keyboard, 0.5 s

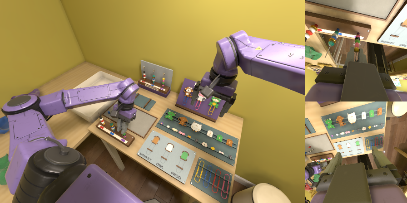R 199 367 312, 0 100 0, 85 0 -53, 94. L -145 555 329, -22 91 -36, 86 0 -51, 15. Base. Camera 653, 0 74 68, 100 0 0

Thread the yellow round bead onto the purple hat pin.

L> z12
